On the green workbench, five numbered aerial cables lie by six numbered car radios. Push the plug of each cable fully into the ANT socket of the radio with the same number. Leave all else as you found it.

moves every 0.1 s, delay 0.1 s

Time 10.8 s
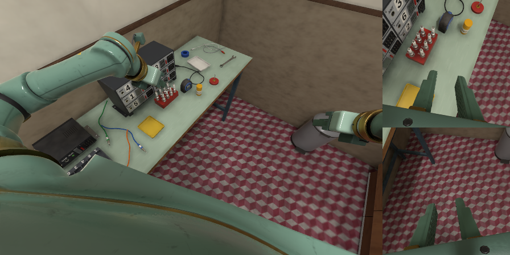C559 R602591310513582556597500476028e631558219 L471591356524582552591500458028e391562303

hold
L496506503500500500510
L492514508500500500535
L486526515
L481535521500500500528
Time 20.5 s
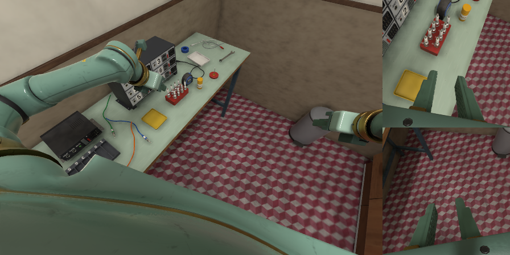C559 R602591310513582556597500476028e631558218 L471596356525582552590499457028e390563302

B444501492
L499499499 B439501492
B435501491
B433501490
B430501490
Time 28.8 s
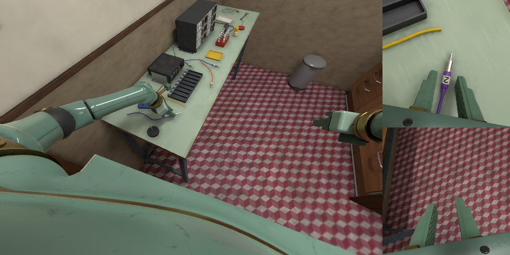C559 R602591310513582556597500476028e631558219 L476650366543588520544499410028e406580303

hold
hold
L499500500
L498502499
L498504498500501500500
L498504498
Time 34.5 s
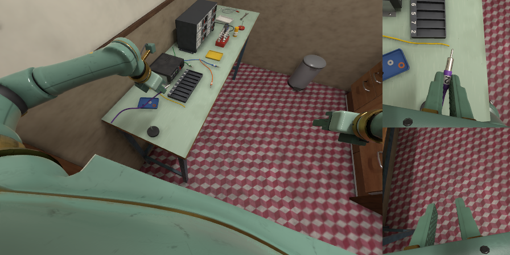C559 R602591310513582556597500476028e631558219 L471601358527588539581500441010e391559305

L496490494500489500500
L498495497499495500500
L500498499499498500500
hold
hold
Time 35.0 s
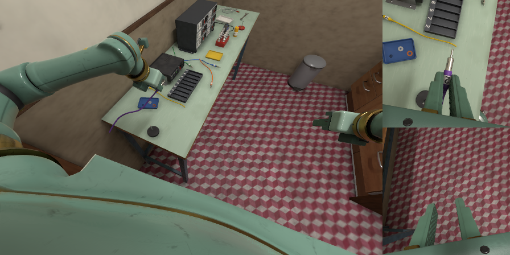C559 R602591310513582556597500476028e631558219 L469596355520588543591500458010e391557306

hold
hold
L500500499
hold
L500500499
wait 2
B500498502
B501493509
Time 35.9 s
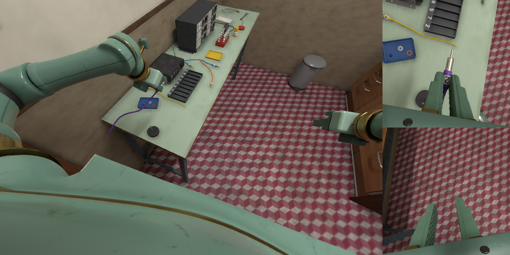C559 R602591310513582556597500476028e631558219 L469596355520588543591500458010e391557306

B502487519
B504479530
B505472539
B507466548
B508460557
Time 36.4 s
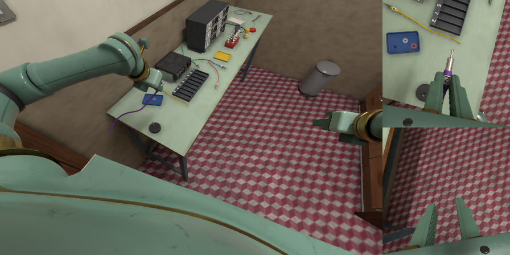C559 R602591310513582556597500476028e630558217 L469596355520588543591500458010e391557309

B509454564
B510450570
B512447575
B513444579
B513442581
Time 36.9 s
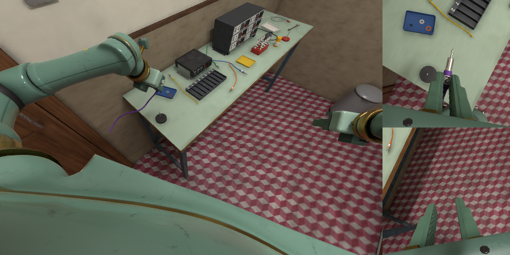C559 R602591310513582556597500476028e628558216 L469596355520588543591500458010e391557310

B513441582
B513441582
B513443581
B512445577
B511448572
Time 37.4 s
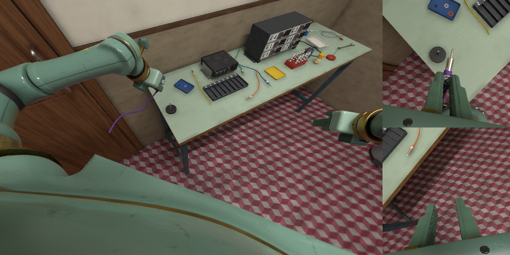C559 R602591310513582556597500476028e628558216 L469596355520588543591500458010e390557310

B510452567
B509457561
B507463553
B506469544
B505475534
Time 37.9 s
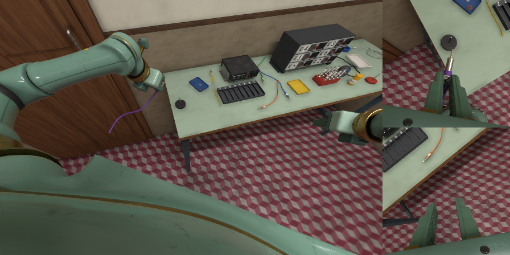C559 R602591310513582556597500476028e629558217 L469596355520588543591500458010e390557308

B503482525
B501490514
B501496505
B501498501
B503497500
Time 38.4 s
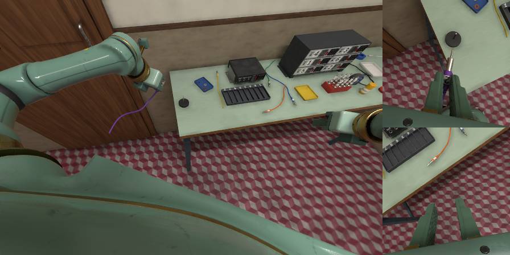C559 R602591310513582556597500476028e631558219 L469596355520588543591500458010e391557307

B505494500
B506492500
B508490500
B510488501
B511486501
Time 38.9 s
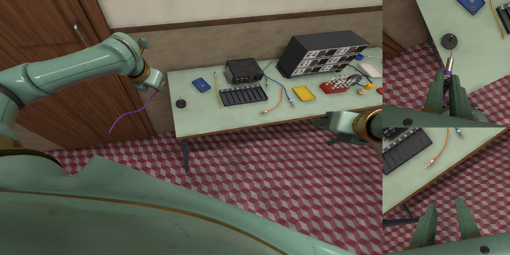C559 R602591310513582556597500476028e631558218 L469596355520588543591500458010e391557306

B513484501
B515482502
B516480502
B518478502
B520477502
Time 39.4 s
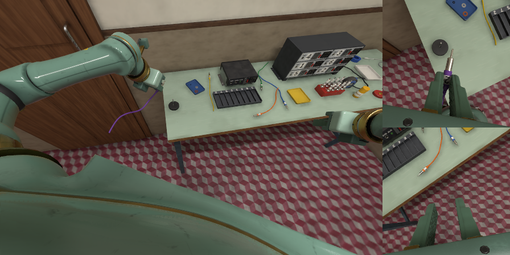C559 R602591310513582556597500476028e630558218 L469596355520588543591500458010e390557306

B521475502
B522473502
B523471503
B524470503
B526468503
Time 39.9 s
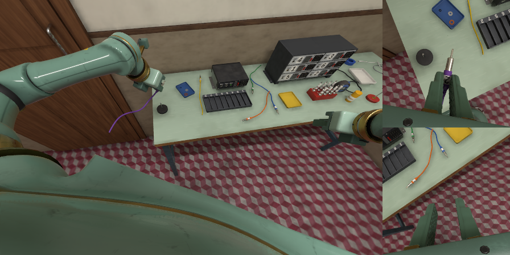C559 R602591310513582556597500476028e630558218 L469596355520588543591500458010e389557306

B527467503
B528466503
B529464503
B530463503
B530463503
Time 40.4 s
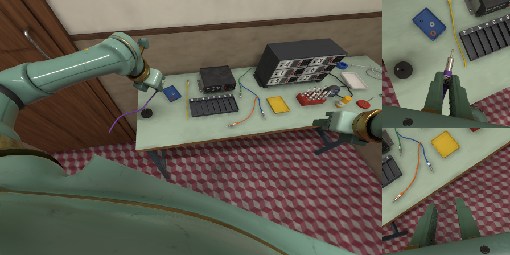C559 R602591310513582556597500476028e629558218 L469596355520588543591500458010e389557306

B531462504
B532461504
B532460503
B533460503
B533459504
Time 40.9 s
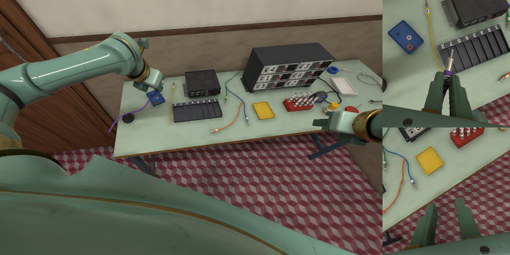C559 R602591310513582556597500476028e629558217 L469596355520588543591500458010e389557305

B533459504
B534459504
B534459504
B533458504
B533459503
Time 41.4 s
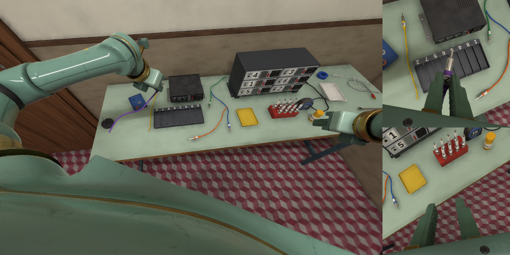C559 R602591310513582556597500476028e629558217 L469596355520588543591500458010e389557305

B533459503
B533460504
B533460504
B532460503
B531461503
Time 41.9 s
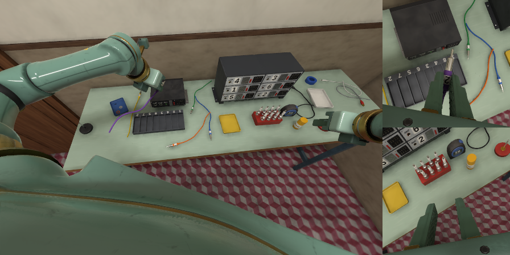C559 R602591310513582556597500476028e629558217 L469596355520588543591500458010e389557305

B531462504
B530463504
B530464503
B529465503
B527466503
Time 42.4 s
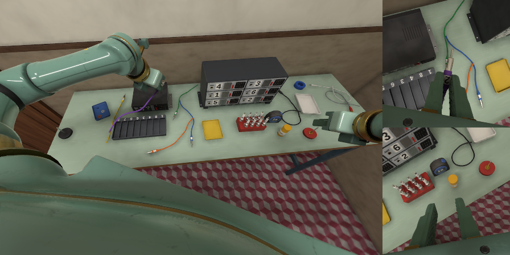C559 R602591310513582556597500476028e629558218 L469596355520588543591500458010e389557306

B526468503
B525469503
B524471502
B523472502
B522473502
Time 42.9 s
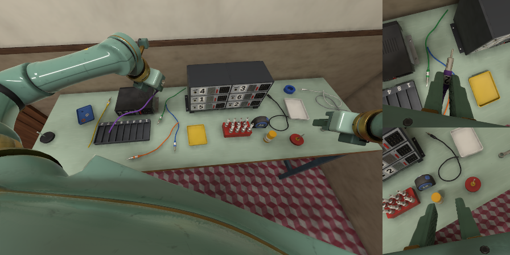C559 R602591310513582556597500476028e629558218 L469596355520588543591500458010e389557306

B520475503
B518478502
B517479502
B516481502
B514483502
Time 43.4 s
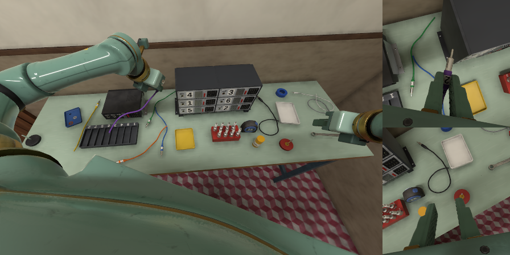C559 R602591310513582556597500476028e630558218 L469596355520588543591500458010e390557306

B512485501
B511487501
B509489501
B507491501
B505493500
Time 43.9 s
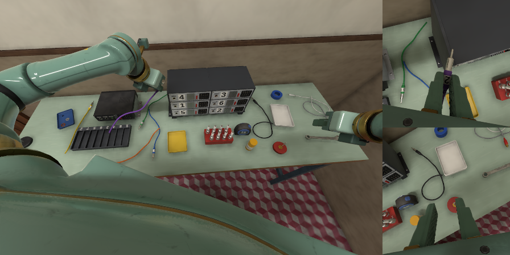C559 R602591310513582556597500476028e631558218 L469596355520588543591500458010e390557306

B504495500
hold
hold
hold
hold
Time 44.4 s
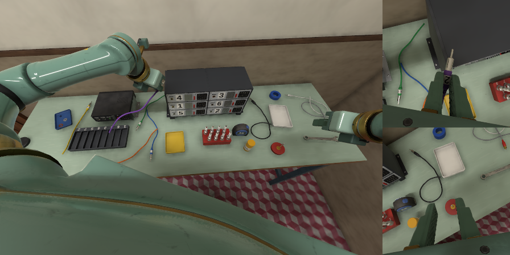C559 R602591310513582556597500476028e631558218 L469596355520588543591500458010e391557306

hold
hold
hold
L505496499500499500500
L514494498499498500500
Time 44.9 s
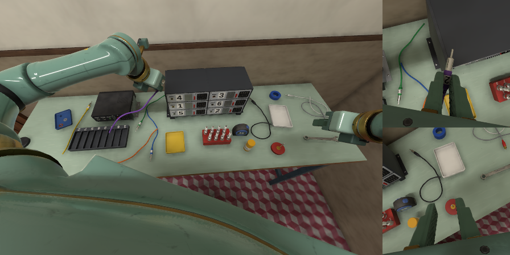C559 R602591310513582556597500476028e631558219 L469596355520588543591500458010e391557306

L529494496498496501500
L543495495497494501500
L554497493496492501500
L558499492496492501500
L560499492496492501500
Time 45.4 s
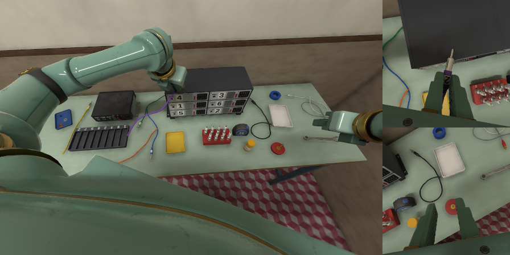C559 R602591310513582556597500476028e631558219 L490594353514591539595499468010e409561318

L560500492496491500500
L559501492496491500500
L556503492495492500500e561498506
L546514492495491500500e550505498
L532528494495490500500e536513493
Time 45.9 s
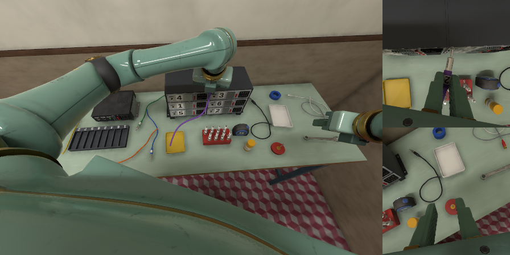C559 R602591310513582556597500476028e631558219 L521595349507594533599499483010e443560327

L516544496495489500500e521521489
L504555497495489500500e509527486
L498558498495490500500e504528484
L497555498495491500500
L498546500496493500500
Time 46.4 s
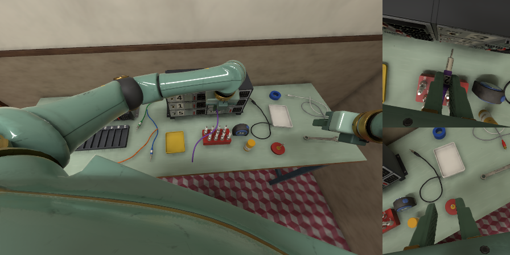C559 R602591310513582556597500476028e631559219 L527621348499597525600500503010e456570321

L498536502498496500500
L498527503
L498522503
L498515503500500499500
L498510502
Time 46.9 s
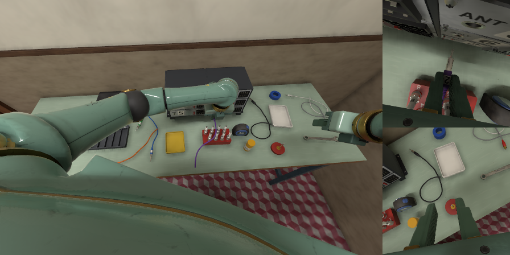C559 R602591310513582556597500476028e631559219 L527637349498597522600501508010e459577316

hold
hold
L500500500
L500500500
hold
L499500501
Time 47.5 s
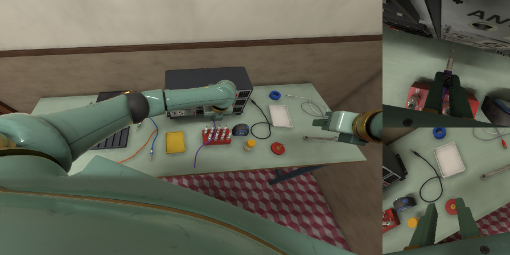C559 R602591310513582556597500476028e631559219 L527639349498597522600500508010e458578316

L499501503501500500500
L500502505
L500503505
L500502505501500500500
L500502505502500500500
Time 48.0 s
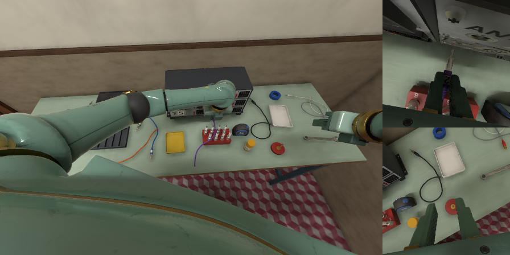C559 R602591310513582556597500476028e631559219 L526640351498597523600500508010e459578316

L500503505504500501500
L500503504506500501500
L499503504508500500500
L499503504509500500500
L499504505510500501500
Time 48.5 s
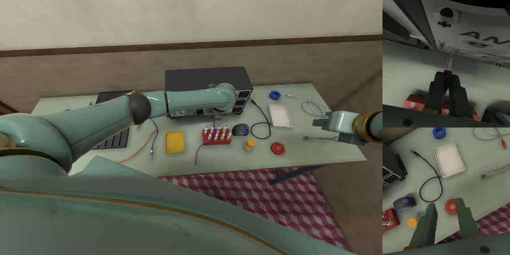C559 R602591310513582556597500476028e631559219 L526641354497595531600500508010e459578315

L499504505510500501500
L500503505509500500500
L500502507507500500500
L499501508505501500500
L499500508
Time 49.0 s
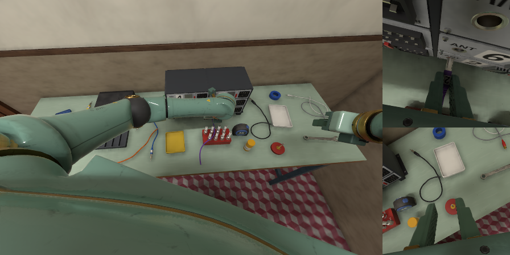C559 R602591310513582556597500476028e631559219 L526643356496589546600500509010e459580314

L499499508501500500500
L499499510
L499500512
L499500513
L499500515
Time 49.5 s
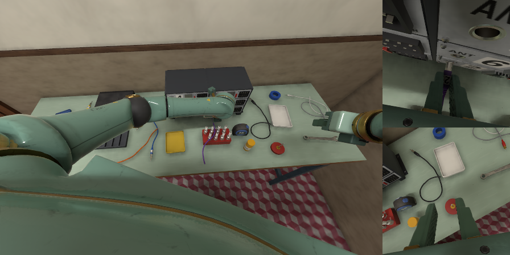C559 R602591310513582556597500476028e631559219 L526643358496589546600500508010e460580315

L499500515
L499500514
L499500513
L499500511
hold
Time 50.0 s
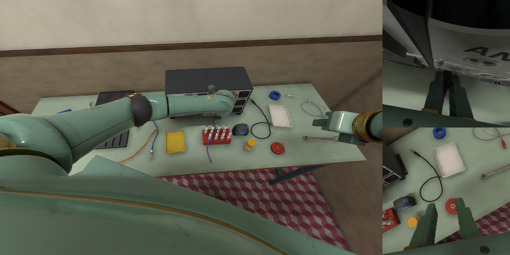C559 R602591310513582556597500476028e632559219 L526643361496589546600500508010e461579315

hold
L500500505
L500500500
L500500499
hold
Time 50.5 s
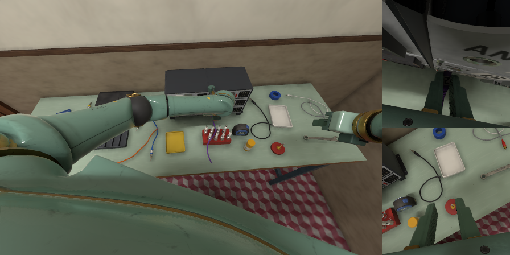C559 R602591310513582556597500476028e631559219 L526643360496588547600500508010e460580314

hold
hold
L500499499500500500517
hold
hold
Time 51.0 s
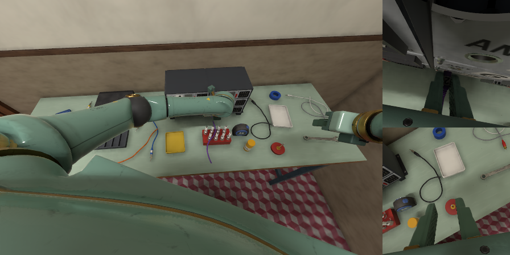C559 R602591310513582556597500476028e631558218 L526643360496588548600500508012e460580314

hold
L500499500
L500494498e499496504
L500486495
L500475490
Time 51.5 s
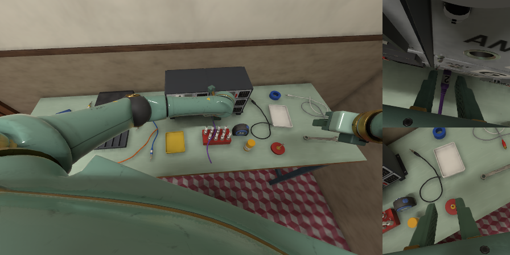C559 R602591310513582556597500476028e631559219 L526642360496588548600500508027e459579315

L501466487
L501462482
L503464474
L505476461e504502498
L507489449
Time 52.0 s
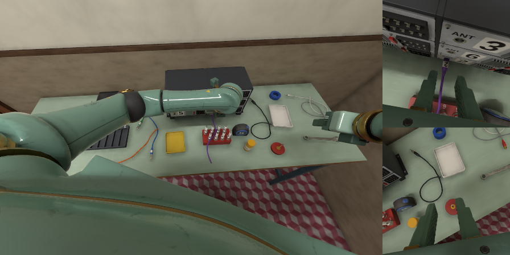C559 R602591310513582556597500476028e631558218 L527626351497588548600500508027e456578316

L508496442501500501500
L509499440
L509503444
L507510453501499501500
L504525471e509511486
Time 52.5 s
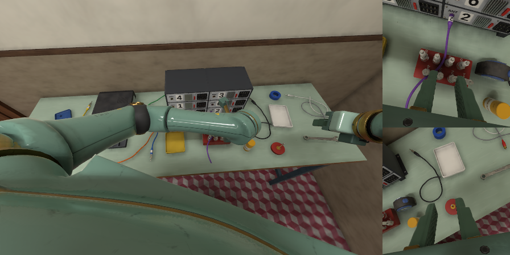C559 R602591310513582556597500476028e631558219 L531623323496587549600500508027e462585309

L502538488e501506493
L500543499e498504496
L499542502e498504496
L499534503e499503498
L500526504
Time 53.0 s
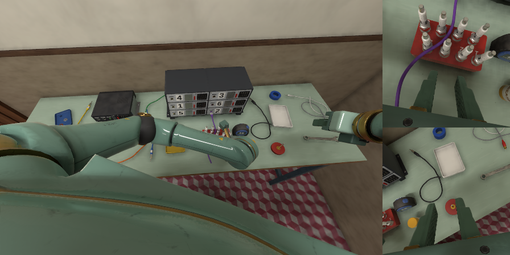C559 R602591310513582556597500476028e631558219 L532641316495586550600501509027e465589304

L500518504
L499512503
L499506501
hold
L500500500
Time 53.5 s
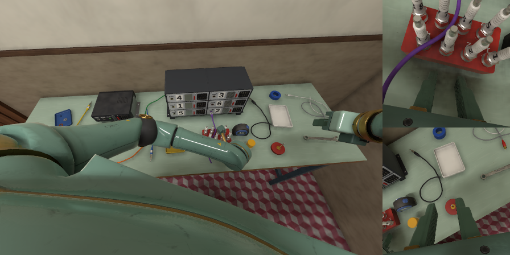C559 R602591310513582556597500476028e631558219 L532650317495587550600501508027e465589303

hold
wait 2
L500499502
L499500504
L499500507
L499500509
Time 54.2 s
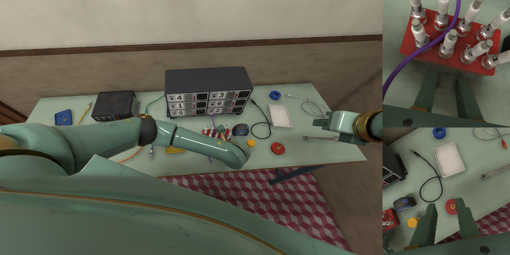C559 R602591310513582556597500476028e631558219 L532651319495587550600501508027e464589304

L499499511
L499499511
L498499511
L498500511
L499500510
